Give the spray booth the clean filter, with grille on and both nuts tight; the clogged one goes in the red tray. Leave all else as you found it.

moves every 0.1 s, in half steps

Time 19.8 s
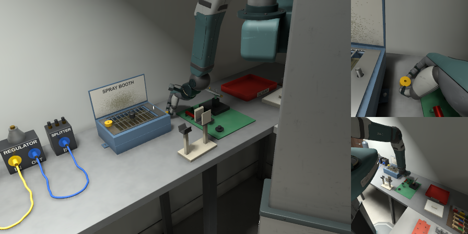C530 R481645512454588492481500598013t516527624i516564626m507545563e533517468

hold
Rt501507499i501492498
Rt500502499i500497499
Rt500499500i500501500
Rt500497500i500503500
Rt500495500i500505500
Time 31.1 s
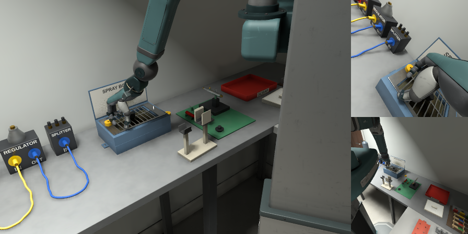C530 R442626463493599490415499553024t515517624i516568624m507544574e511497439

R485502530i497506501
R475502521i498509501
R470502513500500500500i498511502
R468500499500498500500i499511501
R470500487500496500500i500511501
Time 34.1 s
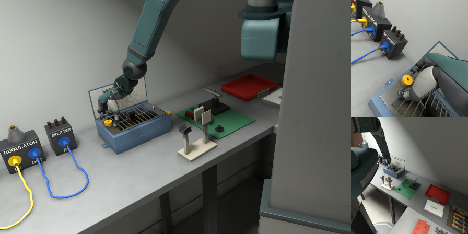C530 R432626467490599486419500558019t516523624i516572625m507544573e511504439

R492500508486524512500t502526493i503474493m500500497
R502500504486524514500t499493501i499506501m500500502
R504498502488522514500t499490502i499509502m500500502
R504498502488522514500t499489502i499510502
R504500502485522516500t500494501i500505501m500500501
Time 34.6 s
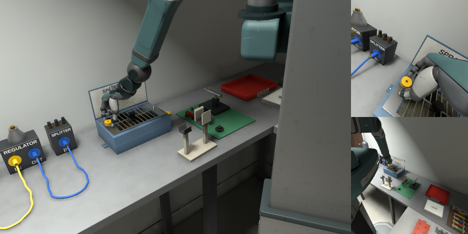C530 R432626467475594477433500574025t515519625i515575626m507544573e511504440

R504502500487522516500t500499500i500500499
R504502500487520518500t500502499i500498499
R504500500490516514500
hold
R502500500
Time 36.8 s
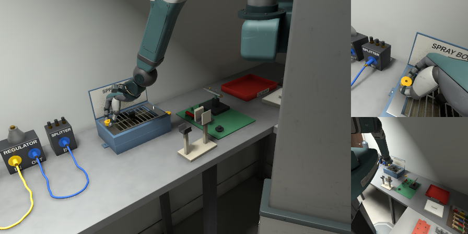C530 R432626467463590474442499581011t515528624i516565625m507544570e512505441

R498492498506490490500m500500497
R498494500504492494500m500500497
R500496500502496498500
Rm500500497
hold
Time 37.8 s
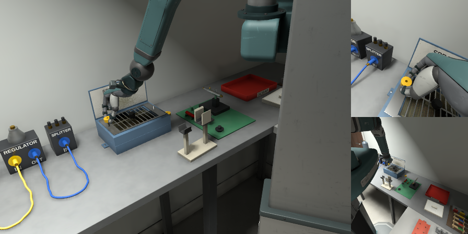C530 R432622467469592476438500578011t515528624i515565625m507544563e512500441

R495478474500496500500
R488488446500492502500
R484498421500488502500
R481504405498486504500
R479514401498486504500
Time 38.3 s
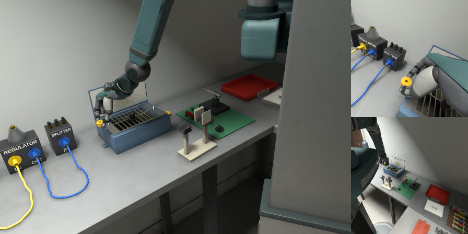C530 R428619452469591473432499573012t515528624i515565625m507545563e509497433

R479528403498486504500
R483550417498488504500
R488574442498492504500
R493586466
R497582482500496502500
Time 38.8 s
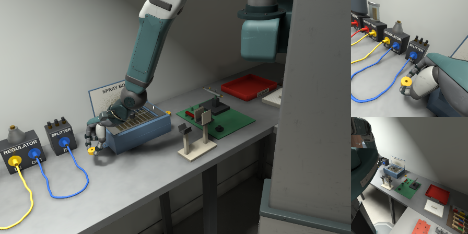C530 R424634434470590469425498567012t515528624i515565625m507545563e507513424

R500564492
R500544496
R500524500
R502510502
R502502502
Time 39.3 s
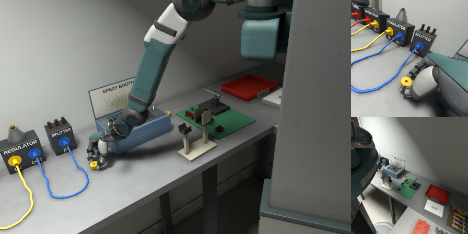C530 R424645432469590469425497566012t515528624i515565625m507545563e509525423

hold
hold
Rt500504499i501496499
Rt500499500i500499500
Rt500498500i500502500
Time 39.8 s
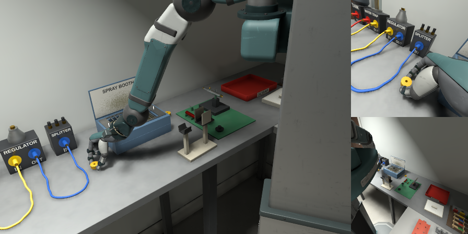C530 R424645432469590469425497566013t515527624i515565625m507545563e509525423

Rt500496500i500504500
Rt500492500i500510500m500499503
Rt500492500m500499506
Ri500506500
Rm499500506
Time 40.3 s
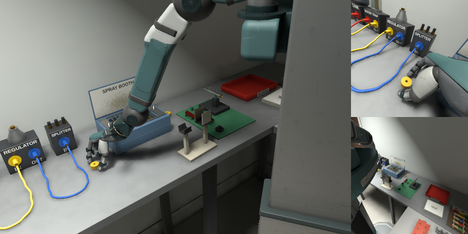C530 R424645432469590469425497566026t515519624i515575625m507544568e509525423

Rt500498501m499500506
Rt500498501
R500500500m500500503
hold
Rm500500501
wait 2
R502478502t500504500i500497500
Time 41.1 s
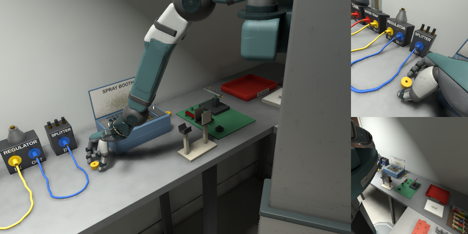C530 R424645432469590469425497566027t515518625i515576625m506543574e509524423

R504452504t501511498i501490499m500500498
R504426510500502500500t501520496i502482497m500500497
R511414518500502498500t500499500i500501500m500500501
R521414537502504496500m500500502
R532426555504506494500
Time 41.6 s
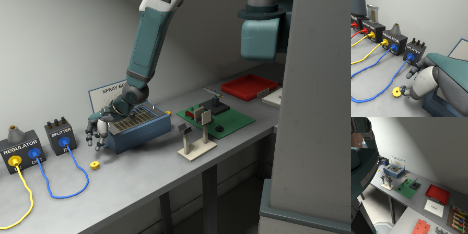C530 R427627437469590470426497567016t516525624i516570625m506543574e507504426

R542446571504508494500
R547464582506508494500
R549478586506508492500
R551486588504510492500
R553490590504510492500
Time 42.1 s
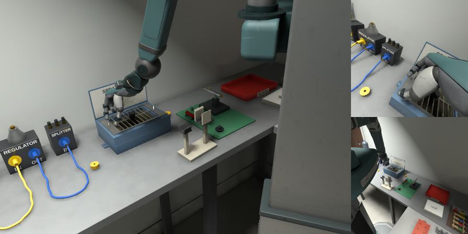C530 R438618456472593476431498572023t515520625i516574625m506543574e511491438

R553490592504510492500
R551492592504510492500
R549494586504510492500
R542500571504508494500
R530506553502506496500
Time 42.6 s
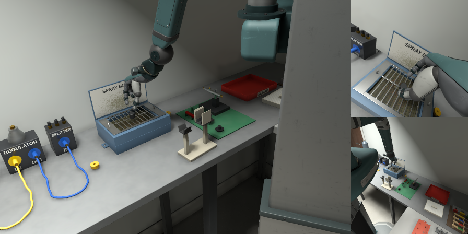C530 R452616480477596483438499579023t515520625i516574625m506543574e518487449

R517506529
hold
hold
hold
R496512498t500505500i500498500
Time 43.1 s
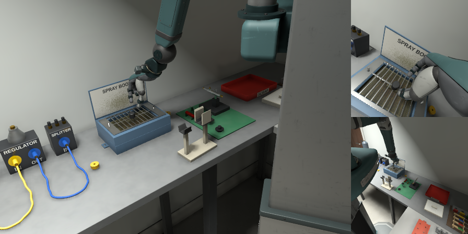C530 R454617484478596483440500580023t515520625i516574625m506543574e519488451

R490524494500498500500t500509499i500494499m500500498
R486534490500496500500t500504500i500499500m500501500
R488536490t500507498i500494499m500500498
R490530492500498500500t500501500i500500501m500500501
R492520494500498500500t500506499i500494499m500500499
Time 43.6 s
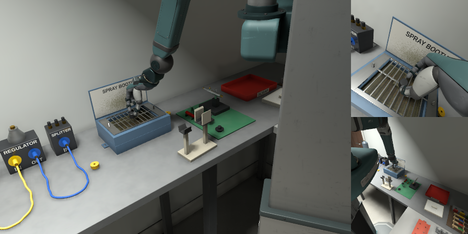C530 R451625482478596483438500578013t515528624i516569625m506543573e517496450

R494512494t500499500i499500500m500500501
Rt500496501m500500501
Rt500494501
Rt500502501i500497501
hold
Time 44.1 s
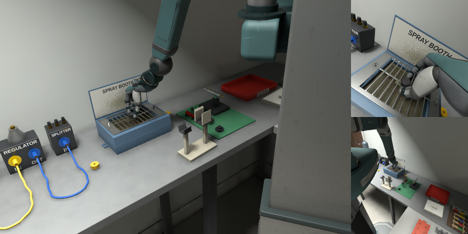C530 R450626481478596482437500578014t515526625i515568625m506543574e516498450

Rt500506500i500496500
Rt500506500i501494500
Rt500505500i501494500
Rt500501499i500499499
Rt500507498i500494498m500500499
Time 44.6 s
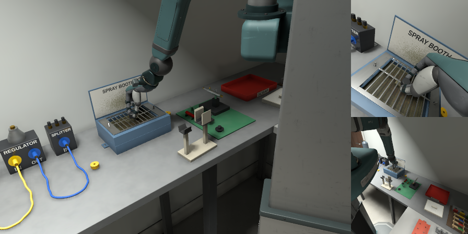C530 R450626481478596482437500578009t515530625i515564626m506543574e516498450

Rt501513496i501488496m500500497
Rt501516495i502485495
Rm500500497
Rt502516495i503485495m500500497
Rm500500497
Rm500500497
R502498500
R502490500m500500497
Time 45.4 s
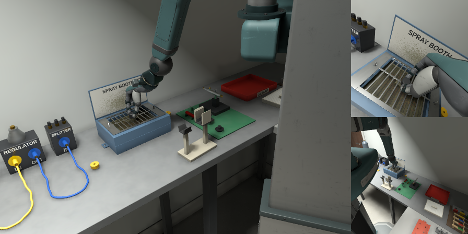C530 R450626481478596482437500578006t515532624i516563625m506544568e516498450

R500480502
R500474500
R500472500m500500497
R500470500
R500468500
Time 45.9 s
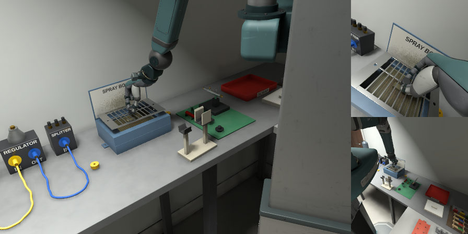C530 R450621481478596483437500578006t515532624i516563625m506544564e517492450

R500478500t502516495m500501499
hold
hold
hold
R502478496
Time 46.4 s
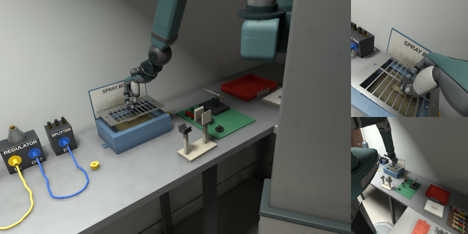C530 R450618481478596483437500578007t515532624i516563625m506545563e517490450

R502452492500498500500
R502426490
R502410486500498500500
R505402478500496500500
R507404464500494500500
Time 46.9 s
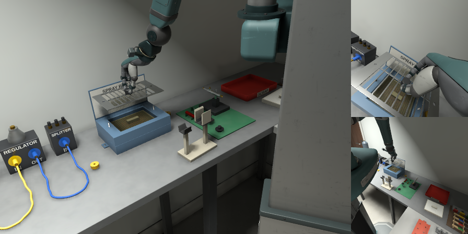C530 R451599478478596483436500577007t516532624i516563625m506545563e521472446

R510420442500492500500
R512440422498488498500
R513462406500486498500
R513478398500484500500
R515496396500482500500
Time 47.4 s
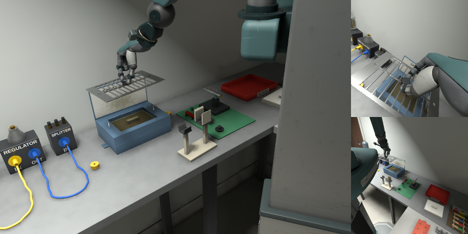C530 R455585458481596480428500569007t516532624i516563625m506545563e524456435

R515508396500482498500
R515528400498482498500
R513548408498484500500
R510570426500486500500t503516495i501485495
R506584446500490500500
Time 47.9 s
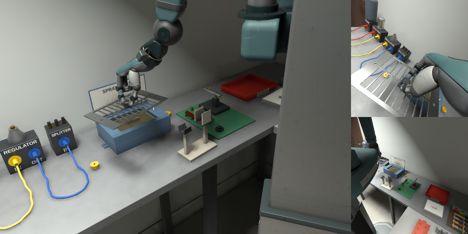C530 R459594434485596478418500557007t516532624i516563625m506545563e518461426

R503596466500494500500
R503600480500496500500
R504600488
R504600490
R502600490500498500500
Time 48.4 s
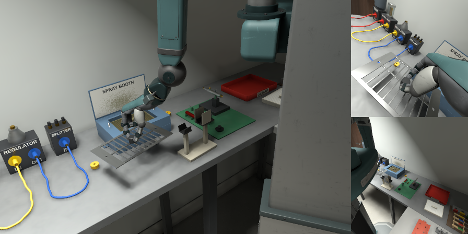C530 R459621429486596477416501554007t518532624i515563625m506545563e508485425

R502598492
R502584494t499515495
R502566498
R502544500
R502530500
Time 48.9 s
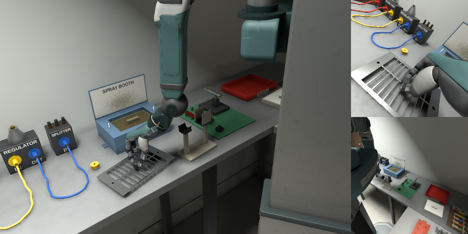C530 R460641427486596477415501553007t517532624i515563625m506545563e506505424

R500514500
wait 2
Rt500512497i502489497
Rt500504499i501496499
Rt500499500i500501500
Rt500497500i500503500
Rt500495500i500505500
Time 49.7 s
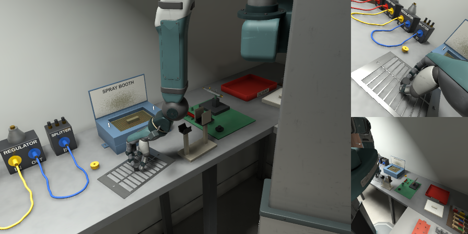C530 R460644427486596477415501553011t517529625i515565625m506545563e506507424

Rt499490500i500509500m500501503
Rt499492500i500506500m500499506
Rm500500507
Rm500500506
Rt499500500m500500505
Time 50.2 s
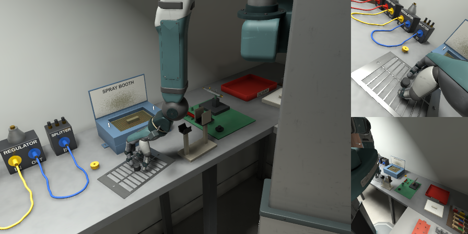C530 R460644427486596477415501553022t516521625i515572625m506544570e506507424

Rm500499504
Rm500500502
Rm500500502
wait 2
R500480502t500504500i500498500
R500456504t501510498i501492499m500500498
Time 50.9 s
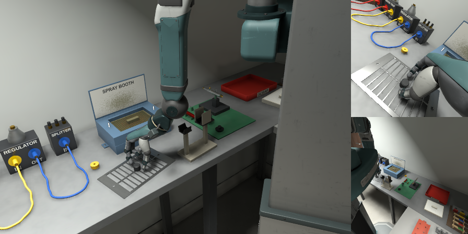C530 R460642427486596477415501553021t515522625i515572625m507544574e506505424

R500432512500502500500t500505499i500497499m499500500
R499422524500506500500t500499500i499500500
R497428546498512500500i499503501m500500501
R496442568498516500500
R493460584500518502500t500498500
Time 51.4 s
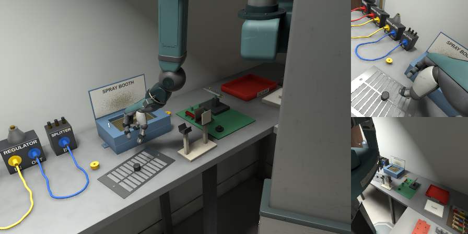C530 R459624437484596477420500560018t515524624i515570626m506544574e509488430

R493478592500520502500
R493488598500520502500
R495492600500520500500
R495498600498520500500
R495500600500520502500
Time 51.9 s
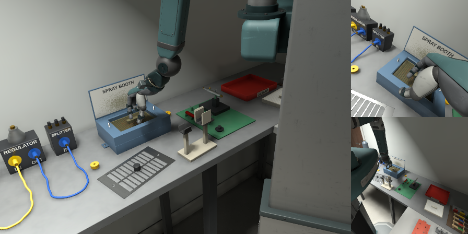C530 R456621465478595480433501575019t515523624i515570626m506544574e514488442

R495500598500518502500
R495500592500516502500
R498506574500512502500
R500510554500508502500
R501506530500504500500
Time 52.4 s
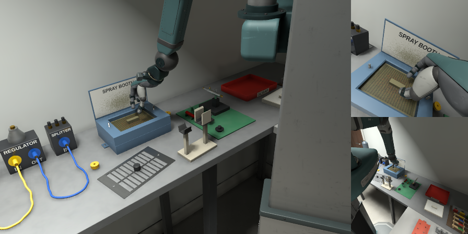C530 R455622484475595482442500582019t515523624i515570626m506544574e518493451

R502502512500502500500
hold
hold
R496512496t500503500i500496499
R488524492500498500500t501507499i501492498m500500498
